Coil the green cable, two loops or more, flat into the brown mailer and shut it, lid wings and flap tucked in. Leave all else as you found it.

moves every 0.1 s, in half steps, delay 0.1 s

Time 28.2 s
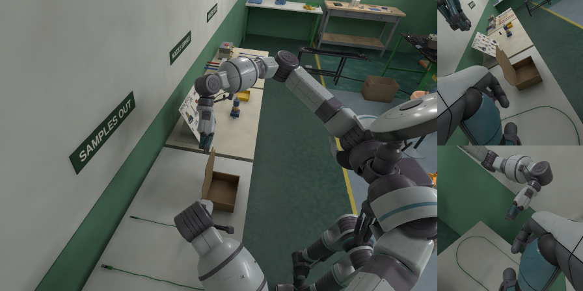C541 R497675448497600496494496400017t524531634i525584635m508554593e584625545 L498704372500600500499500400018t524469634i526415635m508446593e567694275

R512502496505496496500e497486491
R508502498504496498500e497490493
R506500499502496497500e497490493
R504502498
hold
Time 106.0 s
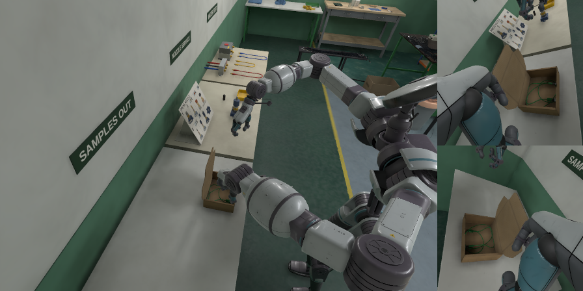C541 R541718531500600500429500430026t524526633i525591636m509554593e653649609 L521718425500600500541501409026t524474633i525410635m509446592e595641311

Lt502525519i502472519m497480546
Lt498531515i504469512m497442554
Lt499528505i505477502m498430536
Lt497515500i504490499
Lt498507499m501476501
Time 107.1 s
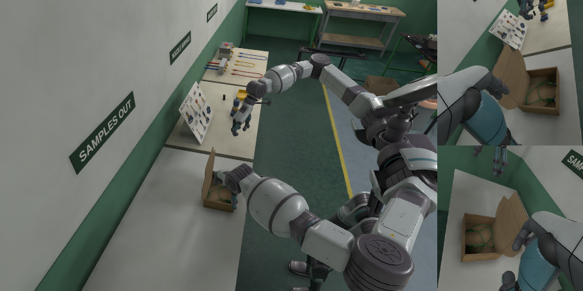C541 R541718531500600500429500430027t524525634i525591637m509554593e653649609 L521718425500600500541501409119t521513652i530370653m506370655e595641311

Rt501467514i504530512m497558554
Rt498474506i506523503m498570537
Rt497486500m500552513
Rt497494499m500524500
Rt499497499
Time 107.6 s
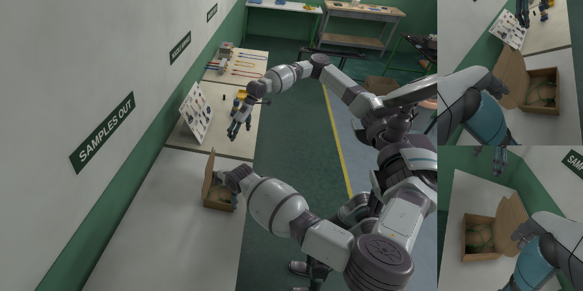C541 R541718531500600500429500430116t523489653i529629654m506623655e653649609 L521718425500600500541501409119t521513652i530370653m506370655e595641311

hold
Rt500504501i500496501m500499500 Li500501500m500501500
R497500501500494500500t500508501i500493501m500495500 L497500501500506500500t500497501i500504501m500504500
R492498502500486500500t500511501i500491501m500491500 L492498502500514500500t500493501i500507501m500508500
R484498501500478500500t500511500i500491500m500490500e478502490 L485496504500524500500t500490501i500509501m500510500
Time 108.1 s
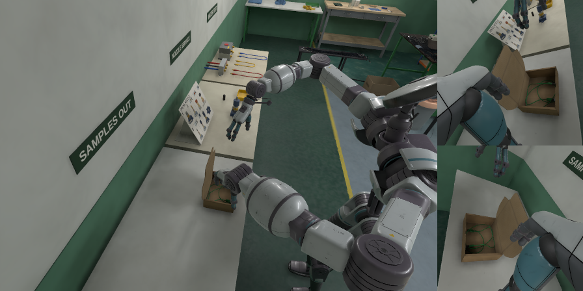C541 R541718531500600500430500429115t522491653i530625655m506628654e653649609 L521718425499600500539501408119t521513652i530372654m506371655e595641311

R479496503500468500500t500510500i500490500m500489500e469504486 L478496507500532500500t500489500i500510500m500510500
R475492505500464500500t500510500i500490500m500490500 L473494508500538500500t500490500i500510500m500510500
R475496505501462498500t500511500i500490500m500489500 L476498508499538497500t500490500i500510500m500511500
R475494505501462498500t500511500i500490500m500489500 L476494508501538498500t500490500i500510500m500511500
R476492503500462500500t500511500i500489500m500489500 L476492508500538500500t500489500i500510500m500511500e467508538
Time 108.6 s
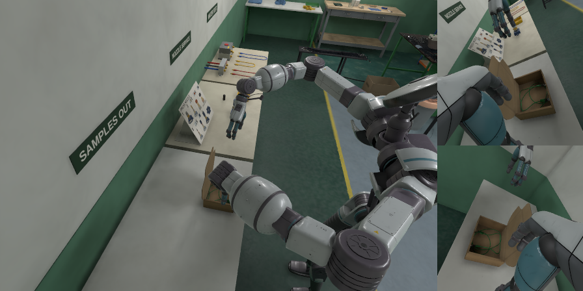C541 R535717532500600500457500410078t522510653i530608655m506609654e645652606 L515717426500600500507500400085t522495653i530390655m506390655e588646317

R478494504500464500500t500510500i500489500m500489500 L477494506500538500500t500489500i500510500m500511500e463508543
R478496504500464500500t500509500i500489500m500489500 L477492506500538500500t500490500i500511500m500511500e464508546
R476496503501462498500t500509500i500489500m500489500 L477496509498538499500t500490500i500511500m500511500
R476498500501462498500t500509500i500495500m500490500e447502464 L476498510498538499500t500491500i500511500m500511500
R475502498501464498500t500502500i500495500m500496500e450502463 L476504510498538499500t500491500i500506500m499505500
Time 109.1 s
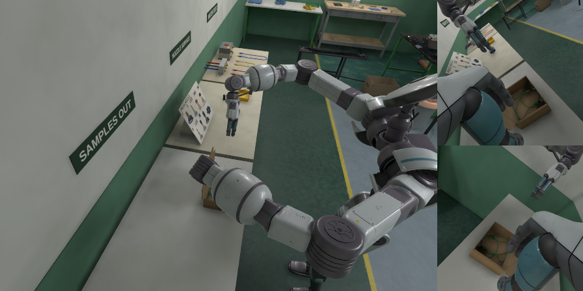C541 R529715533500600500491500400046t522525653i530590655m506591654e632655599 L508715428500600501471501404051t522479653i530407655m506407655e579649328

R475502498500464500500t500502500i500497500m500496500e447504461 L478502511500536500500t500497500i500505500m499505500
R476502496502462501500t500499500i500498500m500499500 L481500514499536502500t500498499i500504499m500502499
R479504495502462501500t500506499i500496499m500498500 L483504515499538502500t500501500i500501500m500501500
R480508494498464503500t500501500i500499500 L482506516503538502500t500498500i500501500m500501500e472508556
R478508493494466508500t500503500i500498500 L482510516508536506500t500496500i500503500m500501500e478510546
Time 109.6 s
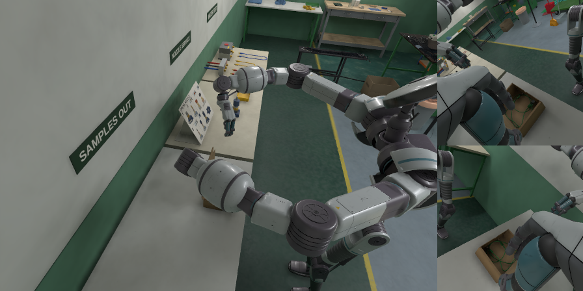C541 R523715532499600499525499403036t522529653i530585654m506586654e619657588 L503716432499600502440501420040t522474653i530414655m506413654e570652343

R480512491493466510500t500508498i500494499m500497499 L484512516510534507500t499500500i500501500m500501500e483516539
R481510489492466512500t500501500i500501500m500500501 L486508517512534508500t500498500i500499500e484516538
R482516488492466512500m500501500 L488514518513534506500e483518539
R480518486492466512500t500496501 L488520518513534506500e482520541
R477518487492464512500 L485518521512536508500e485518543
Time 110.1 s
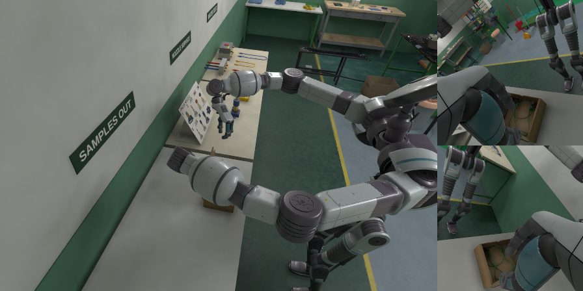C541 R517719529491599489555496417034t522531653i530585654m506586654e610661581 L498719437496599514417505444036t522471653i530414655m506414654e565657355

R479518485492464512500 L484518523512536508500e486516546
R480522484493466510500t500499500 L487522523512534508500e485518548
R480522484493466510500 L487522523512534508500e487518547
R478516483492466512500 L486518524512534508500e488514550
R480522484492466512500 L487522523511534505500e488516553
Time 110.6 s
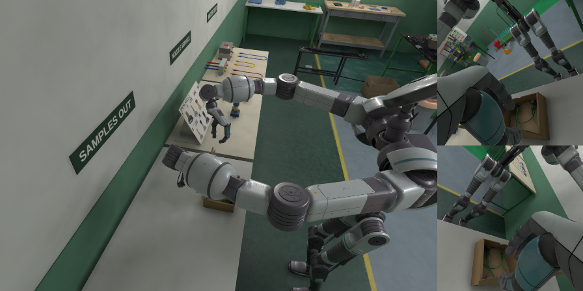C541 R511724525486596477580497440036t522530653i530586655m506586654e602665571 L494724443496596527403503475036t522470653i530414655m506414654e561662366

R483522486493470510500 L489520519508530506500e490514546
R485512490495478507500 L492512516508524506500e495508533
R492504494498488503500 L495504511505514503500
hold
R501502498
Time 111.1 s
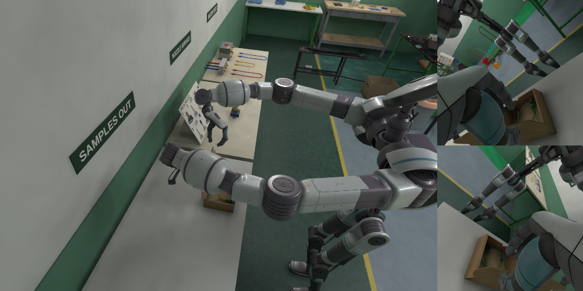C541 R507727522486594469590500457036t522530653i530586655m506586654e596667562 L492727448499594535400501496036t522470653i530414655m506414654e559665377

hold
hold
R500504500500500500500
hold
R500498500 L498500499
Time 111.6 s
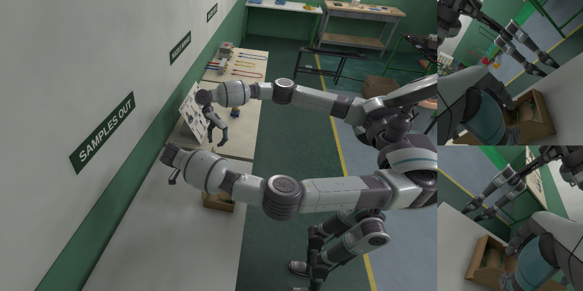C541 R507728522486594469590500457036t522530653i530586655m506586654e596668562 L492728448499594534400501496036t522470653i530414655m506414654e559665378

hold
hold
hold
R499512497 L501510506i500501500
R500524493t500503500i500496500m500497500 L503524509t500497500i500504500m500504500
R499538487t500504500i500495500m500496500 L505538513t500496500i500505500m500505500
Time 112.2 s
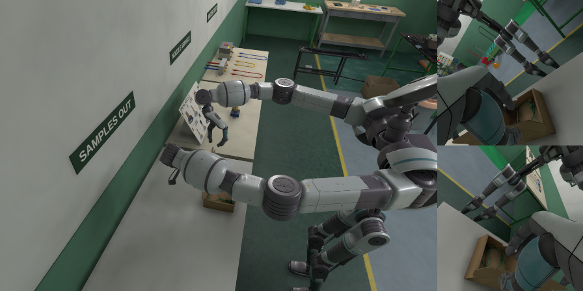C541 R507728521485594469590500457036t522530653i530586655m506586654e596668562 L492728448499594534400500496036t522470653i530414655m506414654e559665378

R497542483t500504500i500495500m500496500 L504544515t500496500i500505500m500505500
R497546483t500503500i500496500m500496500e495516489 L504546515t500496500i500504500m500504500
R499544484t500503500m500497500 L504546515t499500500i500501500m500501500
R498534489t500501500m500501500 L504534512t500496499i500504499m500502499e500512510
R500524490t500505499i500496499m500499500 L503524509t500499500i500501500m500501500e500506507
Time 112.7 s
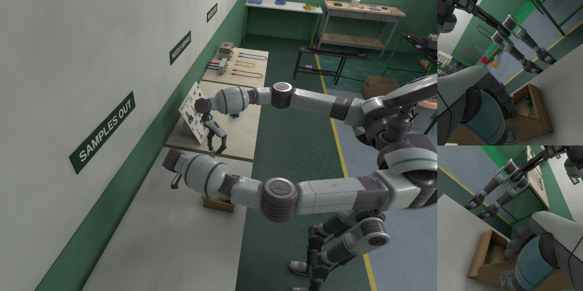C541 R507740518486594469590500457025t522535653i530579655m506580654e595673560 L494740452499594534400501496024t522465653i530420655m506420654e559672380

R501512496t500501500i501500500 L499510504t500498500i500502500m500501500e501502503
R501506498t500502500i500499500m500499500 Lt500494499i500504499m500502500e502502501
Rt500506499i500496499m500498500 L500500500t500501500i500499500m500499500
Rt499501500i500499500 Lt500501500i500500501m500501500
Rt499502501i500497501m500496501 Lt500499501i500502501m500504501
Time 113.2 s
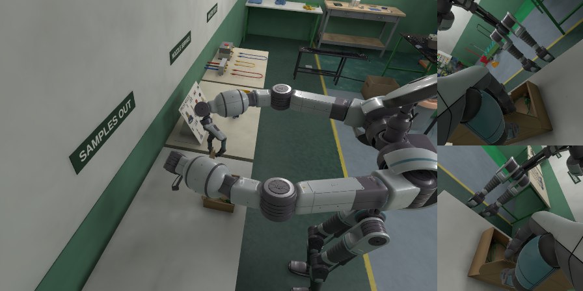C541 R507743516485594469590500457021t522537653i530578654m506580654e595675559 L494743453499594534400501496017t522461652i530424654m506422654e559672382

Rt500501501i500498501m500496500 Li500505500m500504500
Rt500503500i500495500m500495500 Lt500496500i500507499m500505500
Rt500505500i500494500m500495500 Lt500495500i500506500m500505500
Ri500494500m500495500 Li500505500m500505500
Rt500504500i500494500m500495500 Lt500496500i500505500m500506500
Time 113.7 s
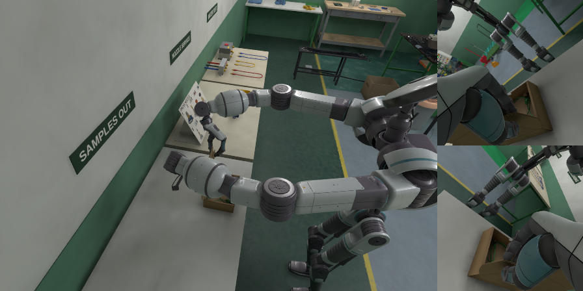C541 R507743516485594469590500457009t521542653i530571655m506573655e595675559 L494743453499594534400501496010t522459653i530430655m506427655e559673382

Rt500505500i500495500m500495500 Lt500496500i500505500m500500499
Rt500501499i500498499m500499499 Lt499500500i500501500m500501500
Rt500506498i500497498m500499498 Lt500495499i500502499m500502499
Rt501510496i500494497m500497498 Lt501491497i500505497m500505498
Rt501512496i500493497m500496498 Lt501488496i500507497m500505498
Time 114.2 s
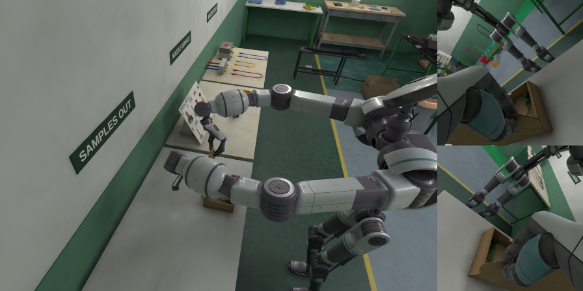C541 R507743516485594469590500457002t521545653i530565654m506570654e595675559 L494743453499594534400501496003t521455653i530435655m506430655e559673382

hold
Lt501489497i499507498m501506498
Ri499494498
hold
Lt501489496
hold
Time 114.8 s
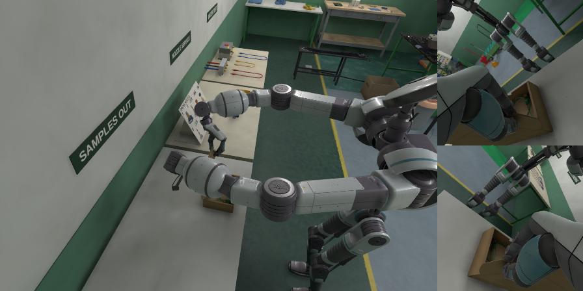C541 R507743516485594469590500457000t521547652i530565654m505570654e595675559 L494743453499594534400501496000t522454653i529436654m506431655e559673382

hold
hold
L500498500
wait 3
R503500499500508500500 L503500499500492500500
R507500497500516500500 L506500499500482500500
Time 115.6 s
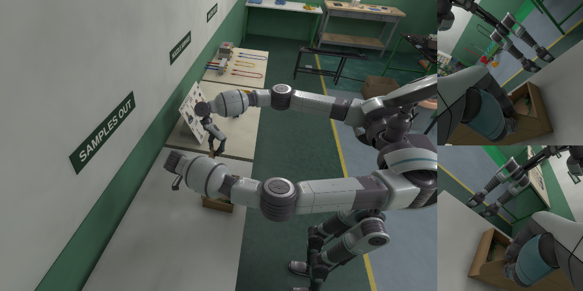C541 R507743516485594469590500457000t521547652i530565654m505570654e595675559 L494743453499594534400501496000t522454653i529436654m506432655e559673382

R511500495500526500500 L511500498500474500500
R513498495499534502500 L516498499502468501500
R516498494499536502500e539498556 L516498501502464501500e516494431
R514498493497536501500e539496553 L515498503500462500500e517492436
R511498491497536501500e538498548 L515498503500462500500e517494439
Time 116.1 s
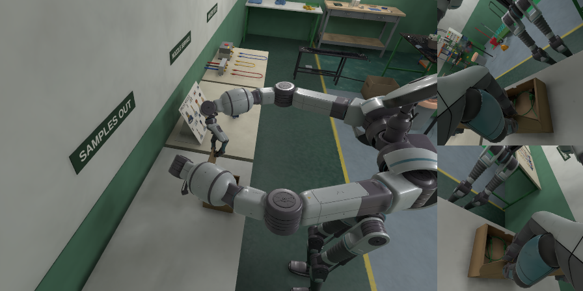C541 R509743515478594474577501436000t521547652i530564654m505570654e602675570 L496743453490594533404500472000t521455653i529437654m506431655e561672368

R512502489498536499500i500496498m501494498e537502545 L515504506501464498500t502487496i500504498e518500442
R511500488498538499500e536498544 L514500507503464499500e517496446
R509498487497538501500 L513498509503464499500e518494449
R507498486499536502500 L513498509502464501500e517494454
R508498484499536502500 L512500511502464501500e517492458
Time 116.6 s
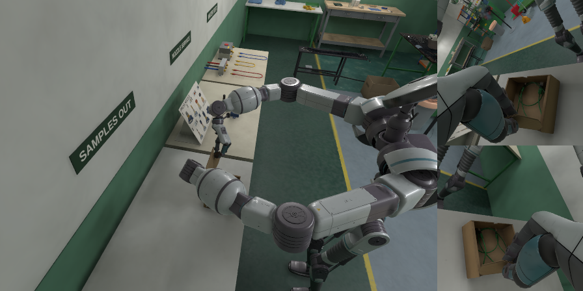C541 R512743513471594483551500414000t521546653i530564653m506569654e612674582 L500743454480594527419500441000t522455653i529437653m506432654e566670353

R506498485499536502500 L511500512502464501500e515488464
R505502486499536502500m500498499 L511500512502464501500e514486469
R505502486497536501500 L508500513502464501500e513484470
R505500486499536502500 L507500512502464501500m500502499e511480476
R503502485499536502500 L507502512500464500500e509476480
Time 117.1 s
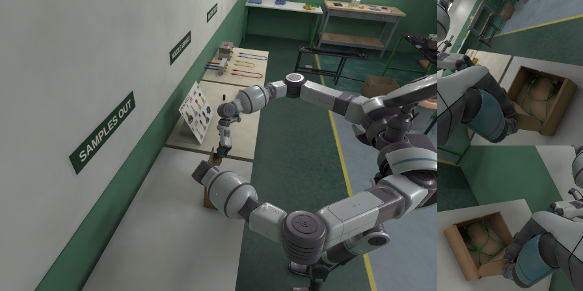C541 R513743510466594494519500402000t522546653i530564654m506568654e619671589 L502743456471594519444500417000t522455653i529437654m506433654e569666344

R500498486499536502500 L505498511502464501500e507468486
R502502487500536500500 L507504512502464501500e506466492
R499498487501536503500 L504500512501462503500
R502502487499536504500 L507502512499464504500
R505504486499534504500 L508502513501466506500
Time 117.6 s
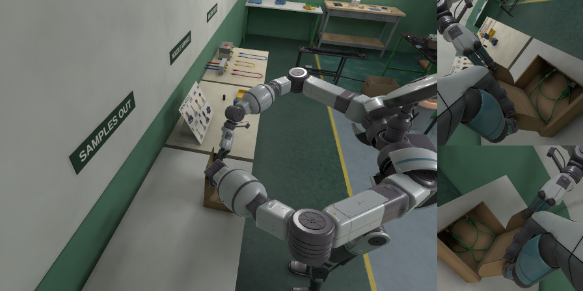C541 R513743507465594506485501401000t522546653i530564654m506568654e622663592 L503743459466594509476500403000t522455653i529437654m506433654e571657341

R505500489500528507500t501512496 L508500510503470507500
R507502490502522508500 L508502506502476508500
R508504491502520508500 L509504504502480508500
R511506491502516511500e507504507 L512506503502484511500e502472508
R513508492503512514500e514526515 L516508501503488514500e504512483
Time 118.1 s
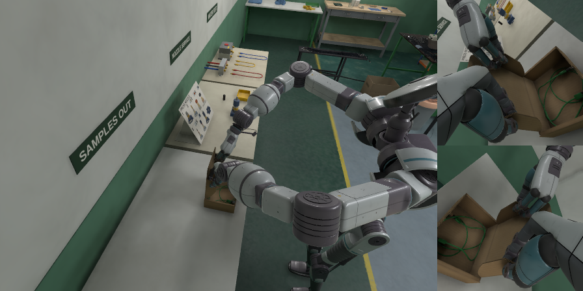C541 R515744505463592515460499408000t521546652i530565654m506568653e623655592 L506744461460592501501502400000t520455653i529437654m506434654e571641345

R517510492501510516500e519542518 L519510501503490514500t504487496e506548466
R514510493503508517500e521552519 L517510500504490515500e510572456
R520514492504506522500e531576521 L521516497504492522500e517600446
R530520491504506529500e544598525 L529522496506494531500t506487496m499500500
R537526492505504535500 L535528495506496533500
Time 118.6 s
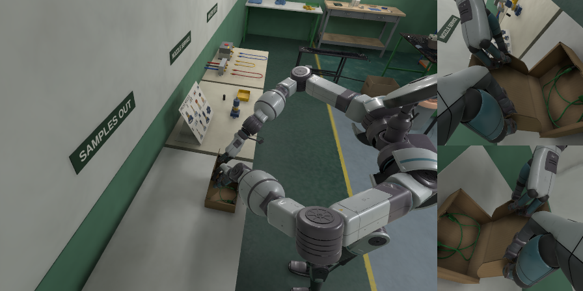C541 R519745503451585520452494412000t520547652i530565654m506566653e629667597 L511745461447585501509507401000t519455653i529437654m506435653e574654336

R537530492508502537500 L534534492507496536500
R534534492508502537500 L532536493507498539500
R533538494508500537500t504512497 L530540491506498538500t508487496
R531540494510500538500 L529544493506500538500
R528542495510500538500e552594494 L526546494506500538500
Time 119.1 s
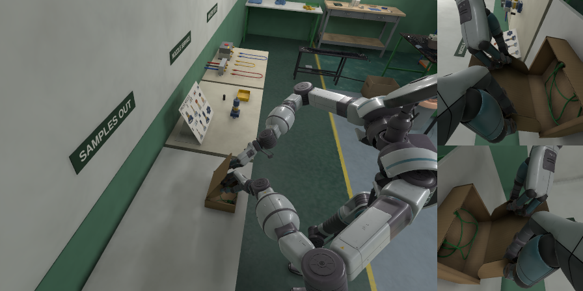C541 R529751501428564525455483412000t520547652i530565654m506567653e643693601 L520751459423563505507517402000t519454653i529437654m506434654e584685323

R527548496510498538500e554590491 L526552494506500538500e543594490
R526550498508498537500t505512496e558590486 L524556492506502538500
R526560498507496536500e558590482 L524564492505504535500
R523568499507494536500e556584478 L521572490506506533500t508486496
R518566498507492529500 L517570492505506528500
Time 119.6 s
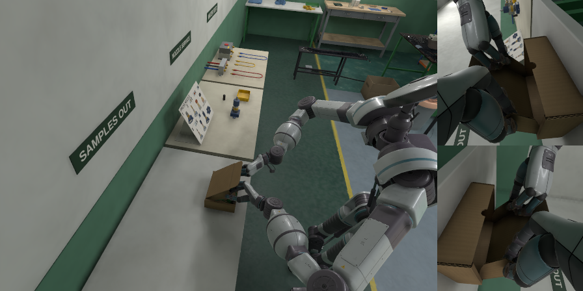C541 R536762500410535527464476410000t520547653i530565654m506566653e657716599 L527762457407534511497524403000t520454653i529436654m506434654e596708319

R510552500505494521500 L511556495504506519500
R503532499502498511500 L504538498502504511500
R499516502
R497506501 L500512500
Rt506513496m499500500
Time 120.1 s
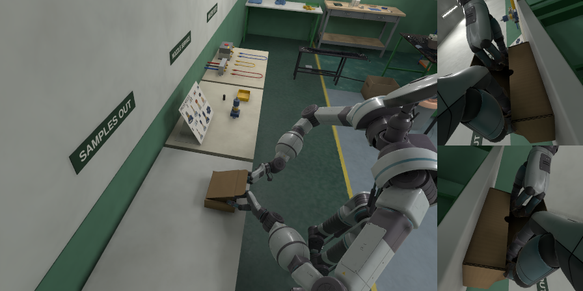C541 R539772499405519523473474407000t520547653i530565654m506567653e665727595 L530771456403519517489526404000t521453652i529435654m505433654e603719320

Rt506512496 Lt507489496i500507497
Rt503506498i500497499 Lt504495499i500503499m500501500
Rt500499500i500501500m501500500 Lt501500500i500499500m500499500
Rm501501500 Lt501500500
R496502502i500501500 Lt502501500i500499500m500499500
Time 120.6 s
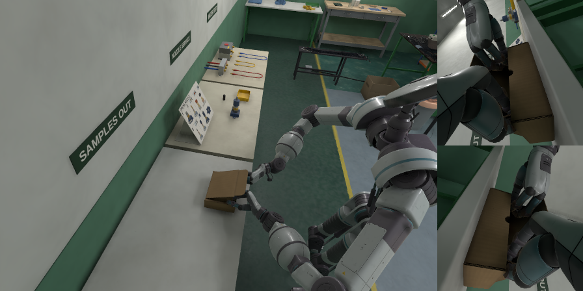C541 R539772499405519523472474407000t520545653i530565654m506567653e665727595 L530772456403519517489526404000t519454653i529435654m505432654e603719320

Rt501500500i500502500m500502500 Li500499500m500499500
Rt501499500i500502500m500502500 Lt504501500i500498500m500498500
Rt501496499i500506500m500506500 Lt505505500i500494500m500494500
Rt502492500i500511501m499509501 Lt506511500i500489500m500490500
Rt503492500m499508502 Lt507512500i500490500
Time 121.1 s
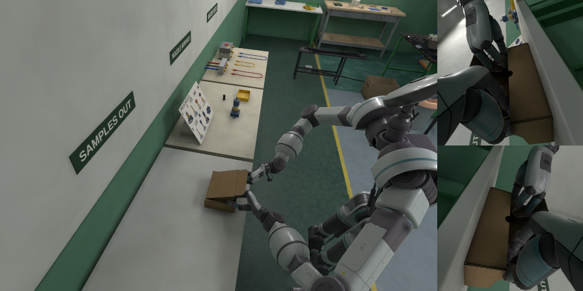C541 R539772500405520524472474408008t519541653i530569654m507570653e665727595 L530772457403520517489526404006t517457652i529432654m505429654e602719320

Rt503494500m499505501 Lt508510501i500493501
Rt503497500i500502500 Lt508509501
Ri500501500m500502500 Lt508508502
R503498499t503499500 L500504493t509508502
R508490498 L506496492t509508503
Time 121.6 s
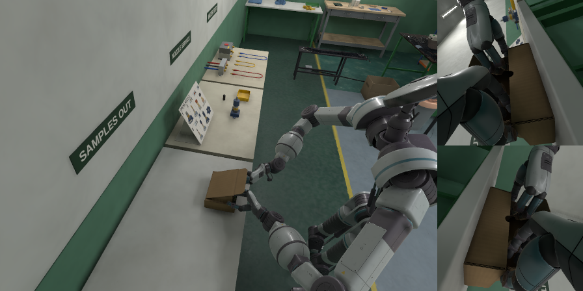C541 R539772500405520524472474408024t521534653i530578655m506579654e665727595 L530772457403519517489526404022t518464651i529421655m505421654e602719320

R523480494503498499500t503500501 L522488489497500501500t509508502
R541472489504498498500t500502501 L542480485494500498500t508507502i501498500m500498500
R554472488506498495500t498503500 L556476482492500497500t506509500i501494499m501494500e511472469
R560474490509496494500t498502500i500502500m500501500 L557474476488502497500t501510500i500491500m501491500
R552470487498500492500t499497500i500506500m500505500e514474519 L540474467483500489500t495506499i500489500m500490500
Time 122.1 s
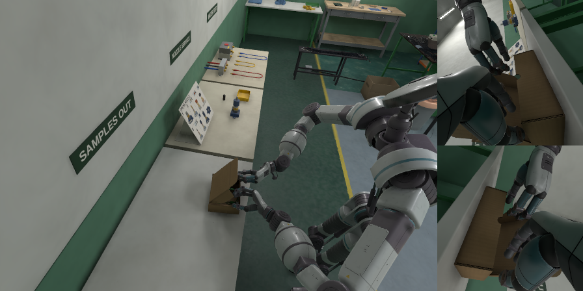C541 R545768498405521523472476407024t523534653i530579655m506579654e668723599 L537768455404521517488524404032t527472654i530420655m505420654e605715315

R542466485480506491500t500493500i500509500m500508500e514486512 L513470453480496479500t494502499i500491500m500491500
R531462483470508491500t500490500i500510500m500510500 L492470444478492473500t495498500i500495500m500495500
R525460485468508490500t500491500i500509500m500509500 L480470440476492471500t497498500
R518464488471508490500t500494500 L476470440474492470500
R510468490474508492500 L474466439475490469500
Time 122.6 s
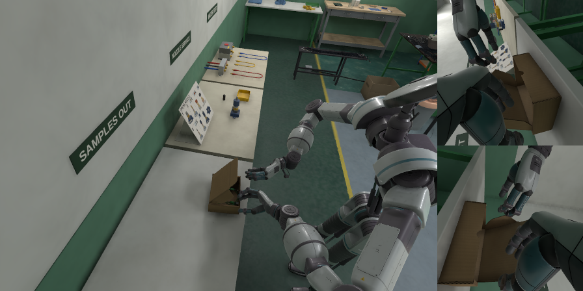C541 R558758494408533522467465413044t521526653i530590655m506590654e672720601 L542760442409541508494506400051t522478653i530407655m506407654e606697305

R504476491477508494500 L470468445475490469500e481404489
R503478492479506495500 L462472452477492470500e474410502
R501480491479506495500 L454474461479492471500
R500478493480506494500 L447476471483494469500
R498478492479506495500 L443478481491498467500
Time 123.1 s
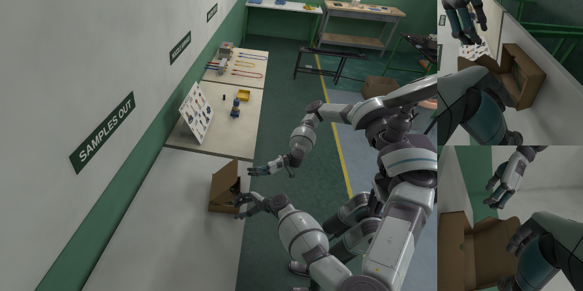C541 R560751491412543520459449425049t521523653i530593655m506593654e672722601 L535753428423563492499486401050t521478653i530407655m506407654e601674303

R495480489479508498500e490510490 L439480490501500467500
R495482489483510500500e487516487 L437484496508502467500
R492482490486510500500 L435486504510504471500
R493486493486508500500 L436490509508502474500e465468537
R491484492486508500500 L435490514510502475500e467500533
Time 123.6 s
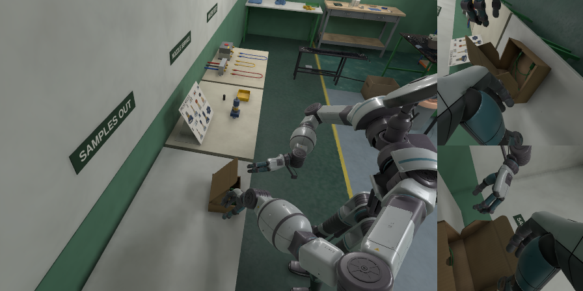C541 R559746488414548518452438438049t521523653i530593655m506593654e670725598 L521750425443582494493488401050t521478653i530407655m506407654e593657310

R492484490486508500500 L431492516511502473500e469536532
R489484488484510501500 L428494516510504471500e466562535
R485480487483512503500 L421490516511506469500e459562549
R483480486483512500500 L413492521514506466500e447552568
R480478486480512501500 L409492527514504466500e439544586
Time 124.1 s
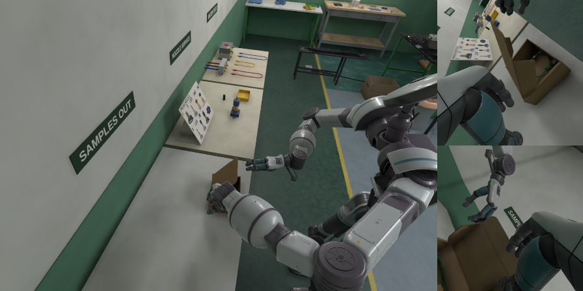C541 R556742486416550519448430452049t521523653i530593655m506593654e667731593 L502747430466594503488499401050t521478653i530407655m506407654e584666321

R479478488480512501500 L411496531514504466500e436540604
R479476488482512502500 L421496538514504466500e440536616
R480480486482512502500 L438502545513504467500
R481484485480512501500 L462516556507502478500
R480478486480512501500 L480518569500498493500
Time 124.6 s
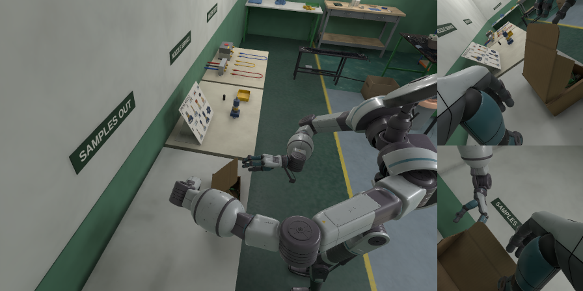C541 R550736482417553519444422472049t521523653i530593655m506593654e660740584 L482746440499599517485517403050t521478653i530407655m506407654e568677349

R483478486480512501500 L499522579497494501500e485506548
R483482486480512501500 L515528588e490506537
R481482485482512502500 L525534595499494502500e491510535
R479480488482512502500 L526534600e493512539
R481482489482512502500 L525534602501496503500e493514546
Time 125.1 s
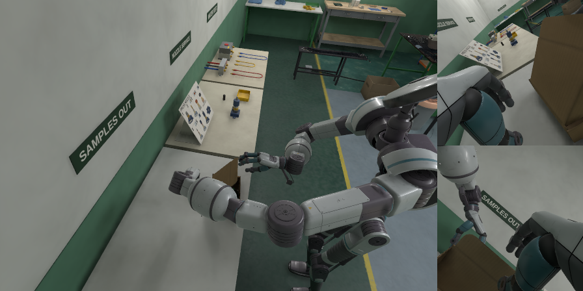C541 R545731478419556517442418493049t521523653i530593655m506593654e654748572 L483753462503598517489518402050t521478653i530407655m506407654e563681365

R485486490484510501500 L526536600501496503500e492516550
R487486491487508501500 L521528582502496501500e492512543
R490488493490506500500 L516520562500496500500e495510533
R495494494494504501500 L508514534e498508518
L504502512e501502506
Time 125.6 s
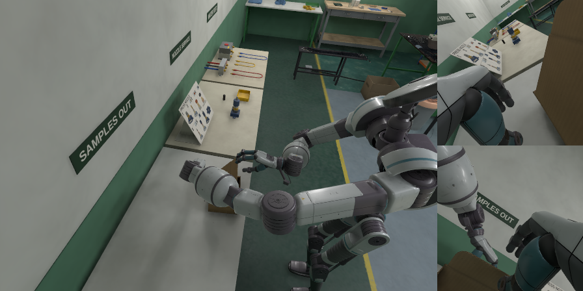C541 R541727476420558516443418510049t521523653i530593655m506593654e650753563 L489760485502598517492517402050t521478653i530407655m506407654e561684377

hold
R500500500500500500500
hold
hold
R500506500499496502500t500505500i500497500m500497500 L503508495500498500500
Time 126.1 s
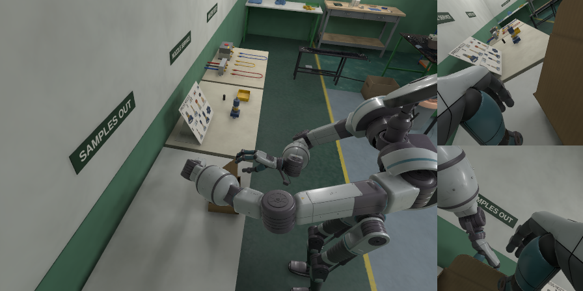C541 R541727475420557516444418511049t521523653i530593655m506593654e649753562 L489761487501598517492517402050t521478653i530407655m506407654e561685378

R503512499501492503500t500508500i500493500m500494500 L510520490500496500500
R503516499501490503500t500511500i500491500m500491500 L517532482500492500500
R500516500501488503500t500506500i500490500m500490500 L519534479502490501500
R497518501501488503500t500504500i500495500m500495500 L521538476502490501500e509508458
R496520499501488503500t500503500i500495500m500495500e512486525 L523542477500490500500
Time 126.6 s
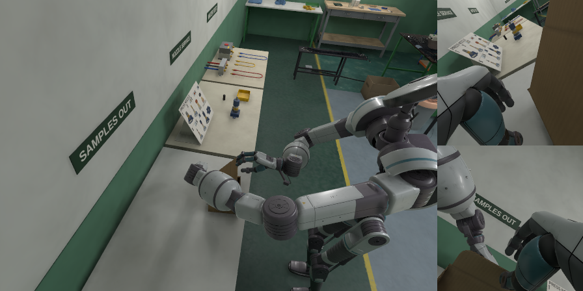C541 R541729475418556511445417507030t522533653i530584655m506584654e653752567 L492766484500598518497518402050t521478653i530407655m506407654e563687372

R490518500t500503499i500497499m500499499e506490516 L521538480500492500500
R486514503t501514496i500490497m500495498e499496504 L519532486500494500500
R486512500t500501500i500499500m500499500e497500498 L521532490500496500500
R488510499t500506499i500496500m500498500 L522528496
R490506500t501513496i499492498m500496499 L517518497
